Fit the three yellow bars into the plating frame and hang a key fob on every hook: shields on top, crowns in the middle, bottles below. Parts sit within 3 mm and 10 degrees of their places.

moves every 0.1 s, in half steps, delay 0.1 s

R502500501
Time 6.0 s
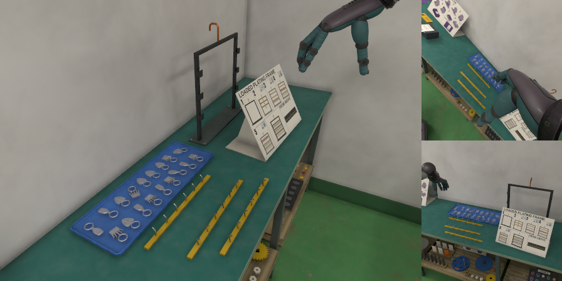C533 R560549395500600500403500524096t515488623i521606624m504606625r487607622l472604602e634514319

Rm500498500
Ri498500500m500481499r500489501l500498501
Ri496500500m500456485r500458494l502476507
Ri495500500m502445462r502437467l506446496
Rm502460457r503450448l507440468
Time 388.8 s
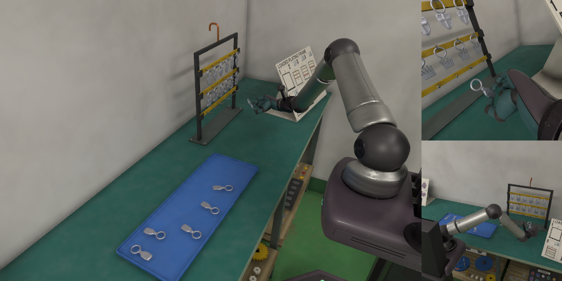C533 R547656567415551510504487599008t517531606i518563607m507545563r490543556l478541551e601569479

R464498596500554553500
R463500587502548547500
R463500570503538538500
R465500551503528525500
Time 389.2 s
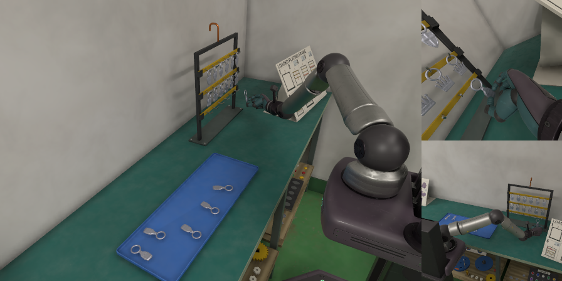C533 R542655585410525537537496593008t517531606i518563607m507545563r490543556l478541551e598582483

R473498532503518515500
R483498515
hold
hold
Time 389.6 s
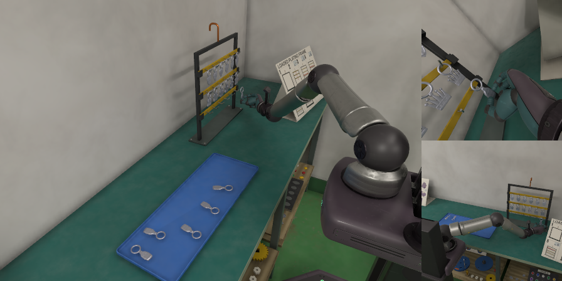C533 R537655592413514548548500587008t517531606i518563607m507545563r490543556l478541551e593590484

R498496499
hold
hold
hold
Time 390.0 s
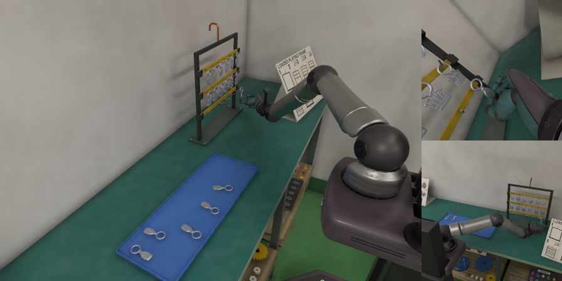C533 R537655593414514548549500587008t517531606i518563607m507545563r490543556l478541551e593590484

R489498504500496503500
R479500511499492504500
R472506514499492504500
R472512514
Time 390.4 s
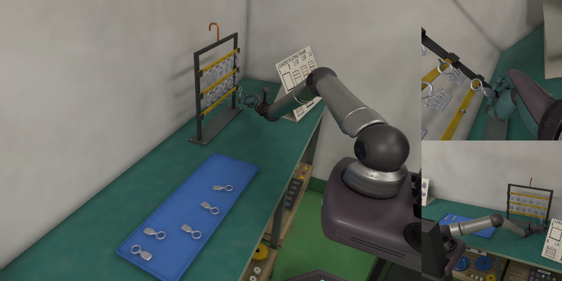C533 R535655593413513547547501588008t517531606i518563607m507545563r490543556l478541551e592592484

R477516510
R481520508
R488522506
R493522502
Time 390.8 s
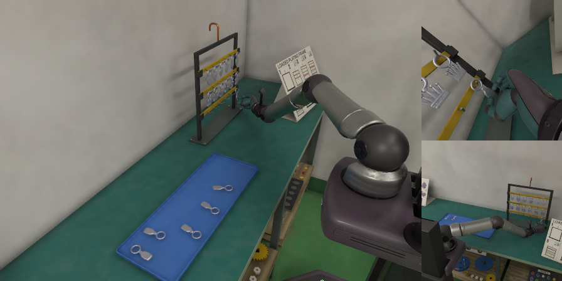C533 R530658596411512545545501589008t517531606i518563607m507545563r490543556l478541551e590598485

R498514499
hold
hold
Rt501510496i502491496
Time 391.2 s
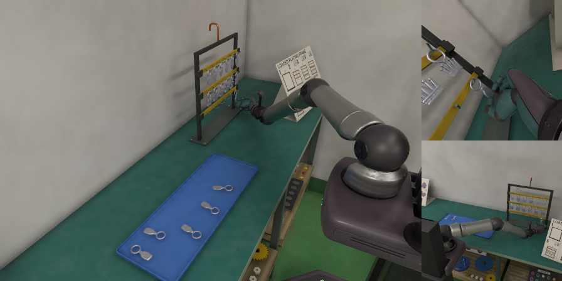C533 R530661596412512545546501589008t517531606i518562607m507545563r490543556l478541551e589602484

hold
hold
hold
R501492498
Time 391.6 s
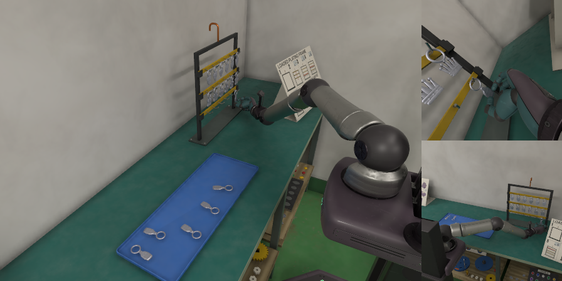C533 R530661596412512545546501589008t518531607i518562608m507545563r490543556l478541551e589602484

R502486497
R502486497500498500500
R504490495500496500500
R504500495
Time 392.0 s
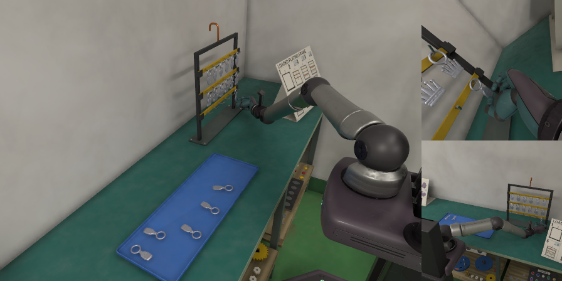C533 R530660596412512545545502589008t517531607i518562608m507545563r490543556l478541551e589601485

R504508495
hold
hold
hold
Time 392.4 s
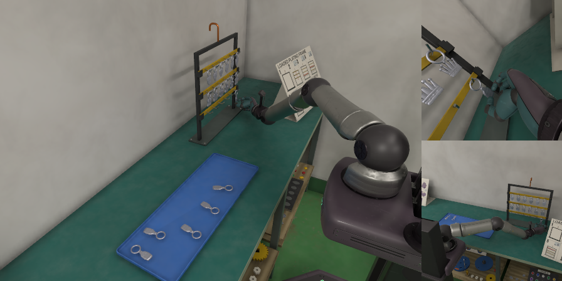C533 R530661596411512544544502590008t517531607i518562608m507545563r490543556l478541551e590601485

hold
hold
hold
hold
R500500497
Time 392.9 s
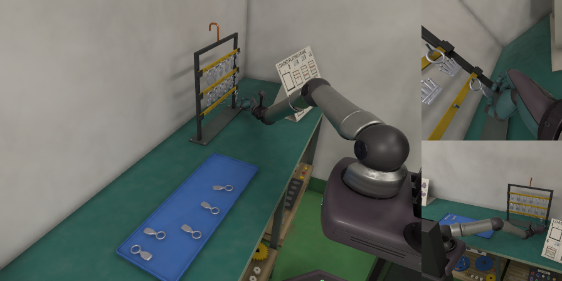C533 R530661596411512544544502590008t517531607i518562608m507545563r490543556l478541551e590602485

hold
hold
R501500498
hold
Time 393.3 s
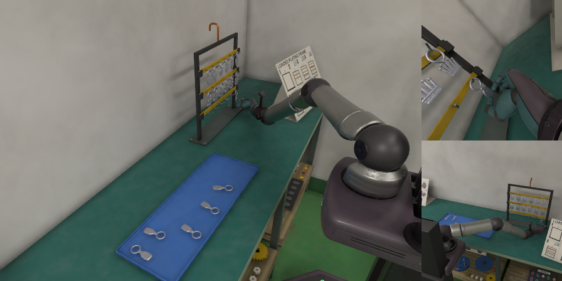C533 R530661596411512544544502590008t518531607i518562608m507545563r490543556l478541551e589602485

hold
hold
hold
hold
R501492496
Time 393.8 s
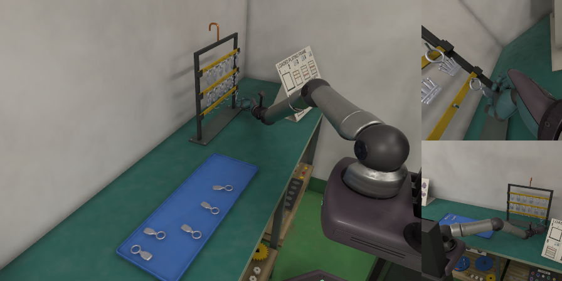C533 R530661596411512543544502590008t517531607i519562608m507545563r490543556l478541551e589602485

R501488496
R498486499
R499490502503500500500
R497500500
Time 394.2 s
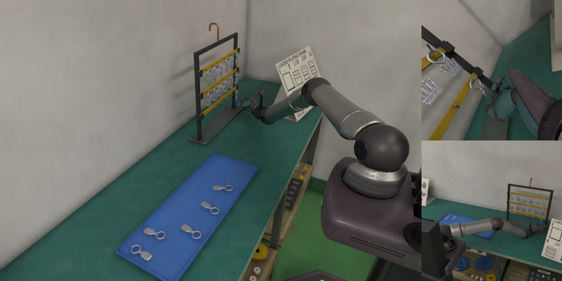C533 R530660596411512544544502590008t517531607i518562608m507545563r490543556l478541551e590601485

R498508499
hold
R501502498
hold
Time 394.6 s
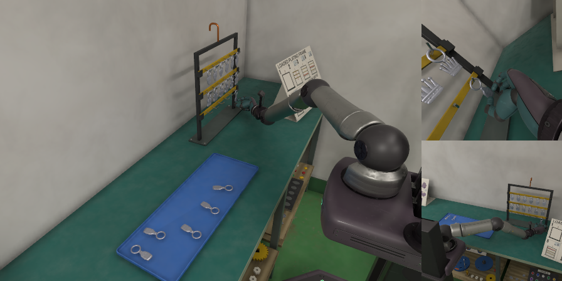C533 R530661596411512544544501590008t517531607i518562608m507545563r490543556l478541551e589603485

hold
hold
Rt502510495i501491496
hold
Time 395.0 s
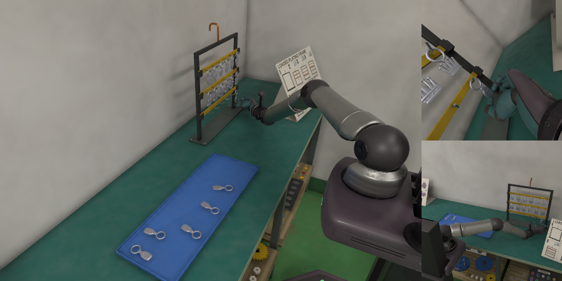C533 R530661596411512544544501590008t517531607i518562608m507545563r490543556l478541551e589603485

hold
Rt501505498i501496498
Rt499500500i501500500
Rt499497501i500502500
Rt499495501i500504500
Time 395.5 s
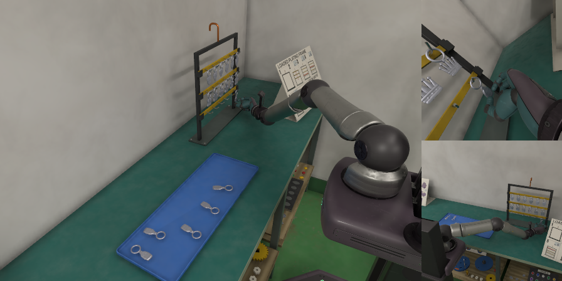C533 R530661596411512544544501590008t518531607i518562608m507545563r490543556l478541551e589603485

Rt499496500i499504500m500500501r500499501l500500501
Rm500499505r500498504l500499503
Rt500500499m500498507l501497504
Rm500498508r500499506l501498505
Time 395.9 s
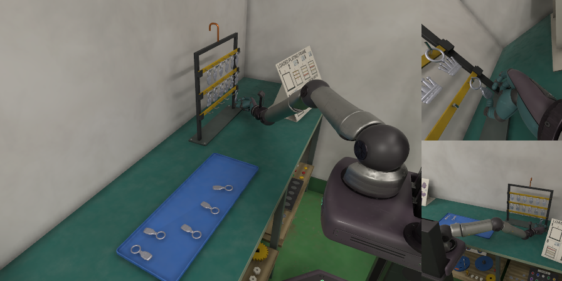C533 R530661596411512544544501590014t517527607i518566608m507545564r490542557l478541552e589603485

Rm500500506r500499505
Rr500499504l500500502
Rm500500502r500500502l500500502
Rr500500502
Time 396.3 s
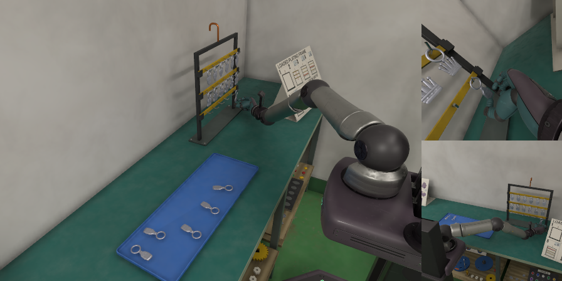C533 R530661596411512544544501590013t517527607i517566608m507544573r490540564l479539557e589603485

Rl500500502
hold
Rr500500501
R508496493
R517496488t500499500i500502500
R526494477506494495500
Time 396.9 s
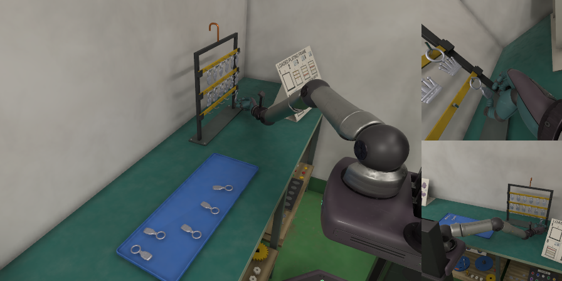C533 R530661596411512544544501590013t517527607i517566608m507543574r490540566l478539559e589603485

R527496465513484490500
R523494447528468481500
R516496431535456474500
R508496415545446469500
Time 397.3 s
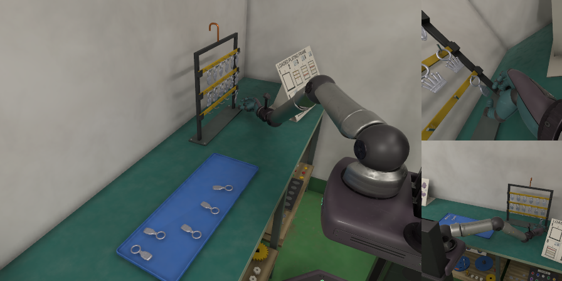C533 R534661590408515536535490593014t517526607i517568608m507543574r490540566l478539559e593599485

R499494403547440466500
R492494395550436465500
R487492389551436464500
R482494380551434466500
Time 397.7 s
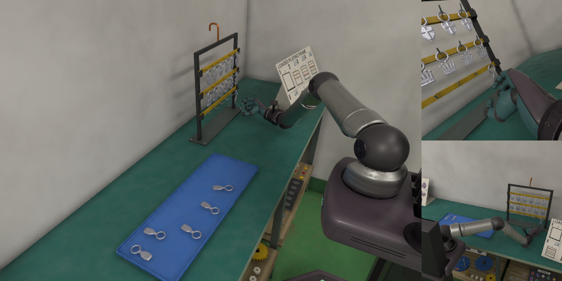C533 R534661574404527511499461592014t517526607i517568608m507543574r490540566l478539559e595596485

R478492374553434468500
R472494367552434469500
R468492361552434469500
R464492353550432471500
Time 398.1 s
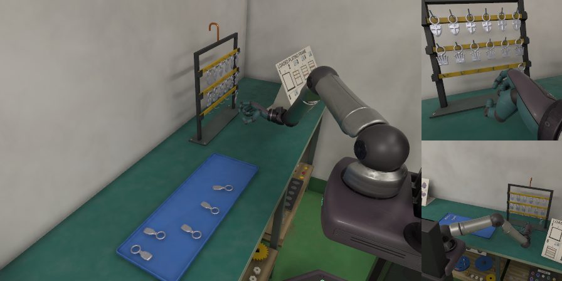C533 R531661556410543490465443574014t517526607i517568608m507543574r490540566l478539559e593591484

R462492349551432474500
R459494344550432475500e440434473
R456494342550432475500e433428466
R453496339548430477500e426428458
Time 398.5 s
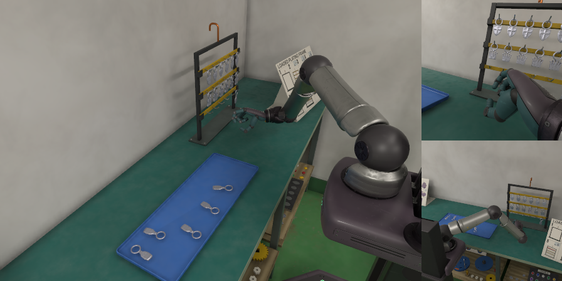C533 R525661528428564474431435532014t517526607i517568608m507543574r490540566l478539559e584581481

R451496341549430480500
R451498341548428481500
R450500342546428483500
R452502346546426483500
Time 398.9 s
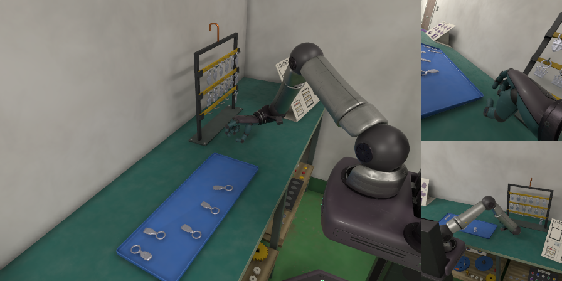C533 R518662503448580469420442486014t517526607i517568608m507543574r490540566l478539559e572569474

R451504351546424483500
R454504360545424484500
R455506366544422486500
R460510375541422486500
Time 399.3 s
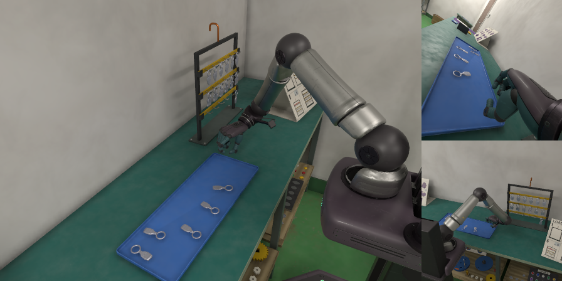C533 R511663479468591474431459441014t517526607i517568608m507543574r490540566l478539559e558559461

R461512384541422486500
R464514393541424486500e439474409
R466516403540426488500
R474520419534432489500
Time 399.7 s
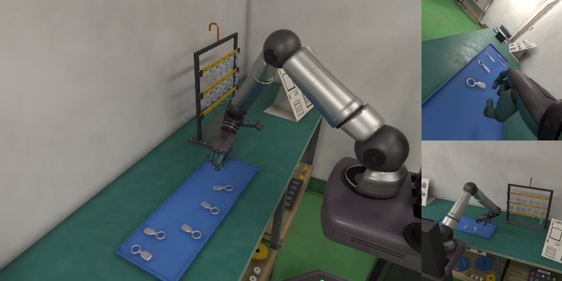C533 R505666461485598486462481410014t517526607i517568608m507543574r490540566l478539559e546554446

R480522434530440490500
R487524455521456493500
R490524470514472495500
R497518485507486498500
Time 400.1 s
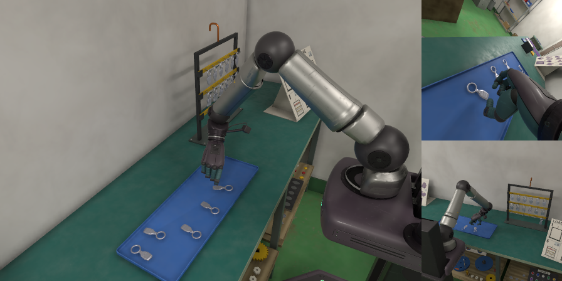C533 R502670451492600498492498400014t517526607i517568608m507543574r490540566l478539559e539552434

hold
hold
hold
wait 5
R503500500
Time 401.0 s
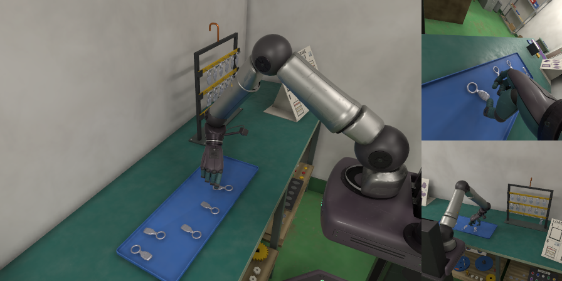C533 R501671450493600500496500400014t517526607i517568608m507543574r490540566l478539559e537553432

R504500501
hold
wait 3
R500512500
R502526501
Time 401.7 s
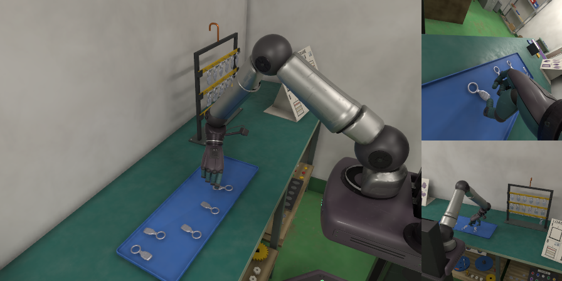C533 R502672450493600500496500400014t517526607i517568608m507543574r490540566l478539559e537553432

R503534500
R503534500
R501528498
R501522498
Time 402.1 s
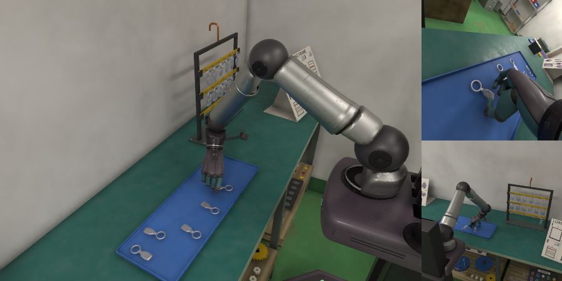C533 R502677450493600500496500400014t517526607i517568608m507543574r490540566l478539559e535556433

hold
hold
hold
Rt500505500i500496501
R502504501
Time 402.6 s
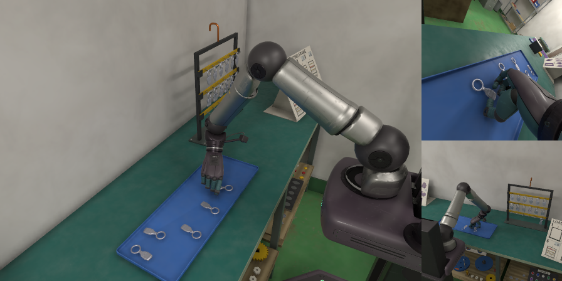C533 R502679450493600500496500400014t517526606i518568607m507543574r490540566l478539559e535558434

Ri500496501
Rt500499500
Rt500500499i500498499r500500499
Rt501504498i501494498m500500497r500500497l501501498
Rt501508497i501492497
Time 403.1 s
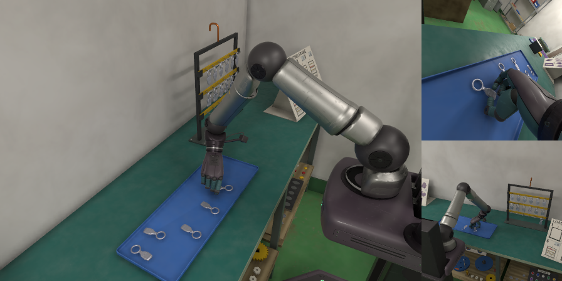C533 R502679449493600500496500400009t517529606i518564607m507543574r490540566l478539559e534558434

Ri501493498m500500497r500500497l501501497
Rt501508497i501492497m500500497r500500497
Rm500500497r500500497l500500498
R503504500t501508497m500500497r500500497l500500498
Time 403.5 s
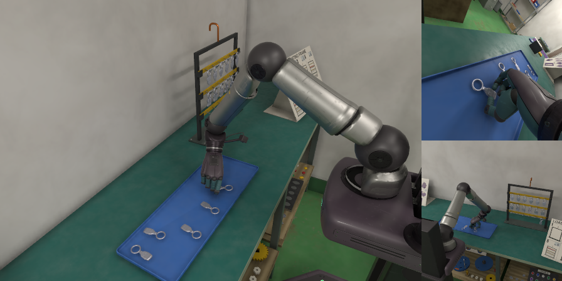C533 R501679450493600500496500400008t517531606i518563606m507543570r490540562l479540556e534558434

Rm500500497r500500497l500500498
hold
Rm500500497r500501497l500501498
hold
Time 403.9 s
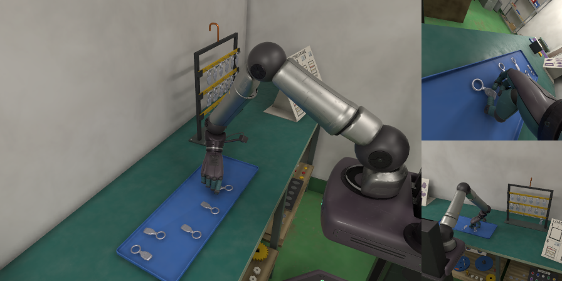C533 R501679450493600500496500400008t517531606i518563606m507543566r491540559l479540553e534558434

hold
R505492504498502499500m500501498r499501499l500501499
R507480511496508499500
R510468523487524500500
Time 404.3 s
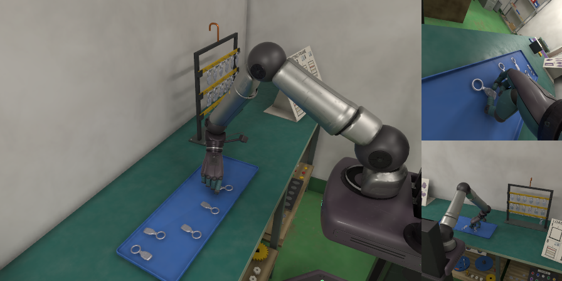C533 R502679450494600500496499400008t518531606i518563607m507544563r490542557l478542552e534558434

R511462534477542500500m500501500r500502499
R516464548467558500500
R520468559463568499500
R523472568460572499500
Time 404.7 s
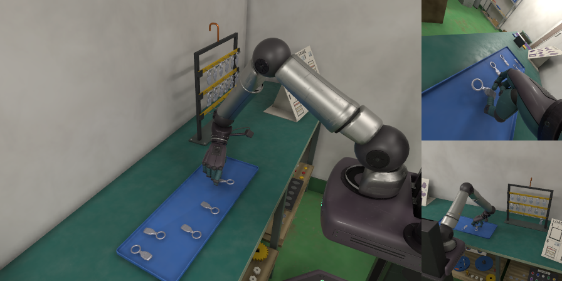C533 R503673455492599488472487405008t518531606i518563607m507545563r490543556l478542551e538557439

R526474574459574501500
R527476579458574503500e563520582
R529478583458574503500
R531480590458574503500
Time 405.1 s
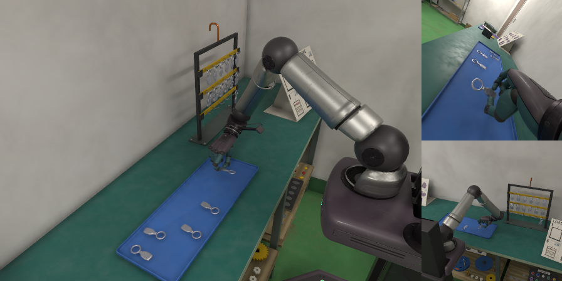C533 R507669467484594471437467430008t518531606i518563607m507545563r490543556l478542551e547560452

R533482594458574505500
R536484601458574505500
R538484605457572507500
R540486612457572507500
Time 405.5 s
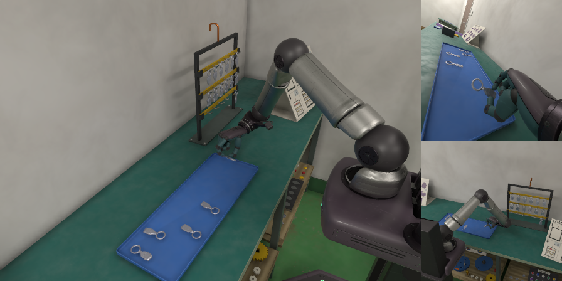C533 R511665482467585459416453471008t518531606i518563607m507545563r490543556l478542551e558563463

R541486617457572510500
R543486624457572510500
R544486630457572513500
R545486634458572515500
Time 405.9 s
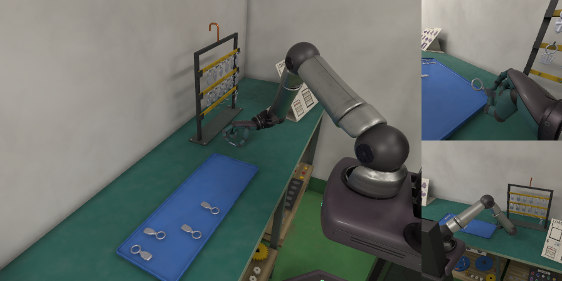C533 R517663502446572457417448518008t518531606i518563607m507545563r490543556l478542551e569568472

R546486637458572518500
R545488638458572521500
R542488639458570521500
R540490637459570524500
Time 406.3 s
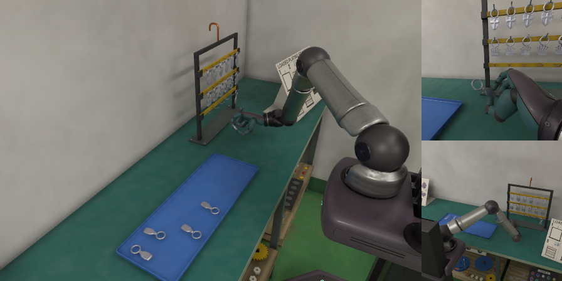C533 R523660525424556468438450561008t518531606i518563607m507545563r490543556l478542551e580574478

R537488635460570525500e549524518
R535490628461572528500
R530488624462572529500
R525492615464572530500
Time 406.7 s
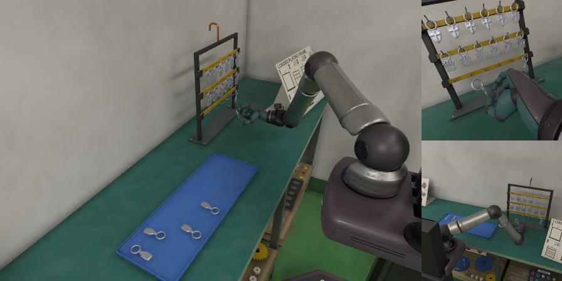C533 R528658545410541487469460586008t518531606i518563607m507545563r490543556l478542551e588578481

R519492609464572530500
R513492601465570531500
R507492592465568531500
R500494576470562530500
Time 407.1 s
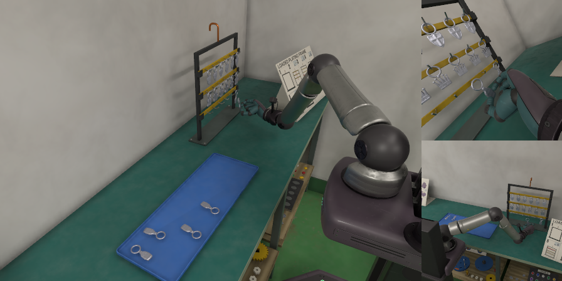C533 R532656568405522522517480596008t518531606i518563607m507545563r490543556l478542551e591580482

R492494559475554526500
R485496542481538518500
R481498528489524511500
R483496515494514505500
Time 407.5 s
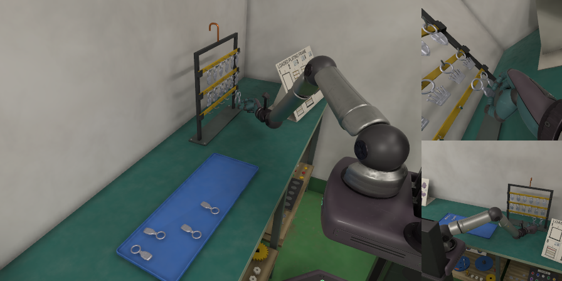C533 R532655579412514545545498589008t518531606i518563607m507545563r490543556l478542551e589582482

R489498504t499505498i501494498
Rt499502499i501496499
hold
Rr500500501
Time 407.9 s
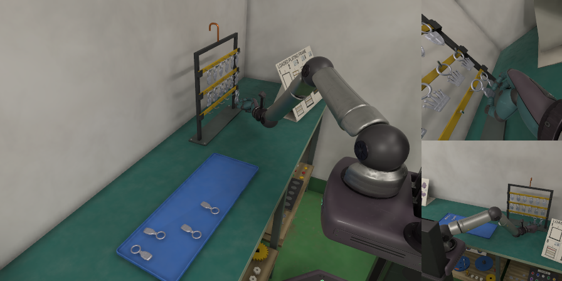C533 R530655581414514549549500587008t517531606i518563607m507545563r490543556l478542551e586583482

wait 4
R500496497
hold
hold
R489494504499484502500
R477496510495472504500
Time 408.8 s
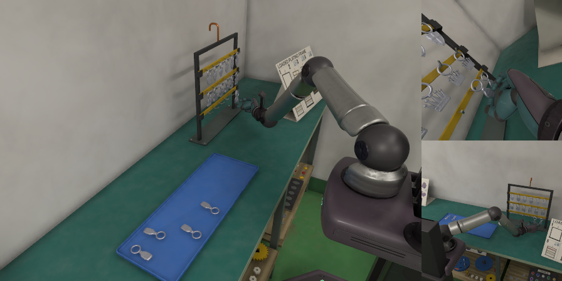C533 R530655580414514549549500587008t517531606i518563607m507545563r490543557l478542551e586582482

R473502515495474504500
R473512512496484502500t501504498i501495498
R477516510t501505498
R481520508t500503498i500496498r500500499
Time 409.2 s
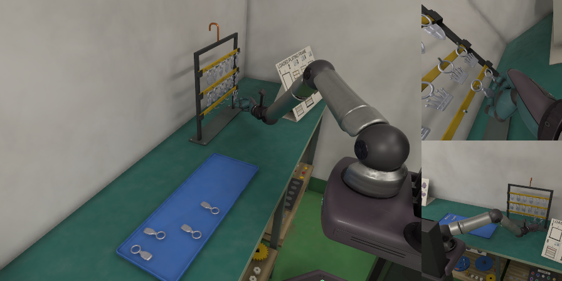C533 R526655582408513537538503592008t517531607i518563607m507545563r490543557l478542551e588586483

R488520506t500503498
R494522501
hold
R500506497
